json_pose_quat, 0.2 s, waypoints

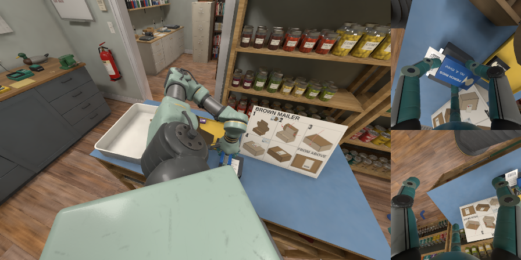R 453 -32 424, 0 0 -100, 0 100 0, 142, tips 0 -82 147, 71 41 147, -71 41 147. L 280 370 129, 0 0 -100, -48 88 0, 61, tips 0 30 149, 34 -21 147, -38 -25 150. Base. Head 75 47. Camera 48 79 699, 18 66 -73, 96 -27 0
{"right": {"position": [0.453, -0.032, 0.424], "rotation": [0.002, -0.002, -1.000, 0.000], "gripper": 0.142, "thumb": [0.000, -0.082, 0.147], "index": [0.071, 0.041, 0.147], "middle": [-0.071, 0.041, 0.147]}, "left": {"position": [0.280, 0.370, 0.129], "rotation": [0.002, 0.247, -0.969, -0.001], "gripper": 0.061, "thumb": [0.000, 0.030, 0.149], "index": [0.034, -0.021, 0.147], "middle": [-0.038, -0.025, 0.150]}, "base": [0.000, 0.000, 0.000], "head": [1.301, 0.820]}

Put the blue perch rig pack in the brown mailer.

{"right": {"position": [0.452, -0.032, 0.424], "rotation": [0.001, -0.002, -1.000, 0.000]}, "left": {"position": [0.176, 0.418, 0.124], "rotation": [0.035, 0.242, -0.969, 0.031], "gripper": 0.045, "thumb": [0.000, 0.025, 0.147], "index": [0.034, -0.020, 0.147], "middle": [-0.032, -0.019, 0.149]}, "base": [0.000, 0.000, -0.001]}
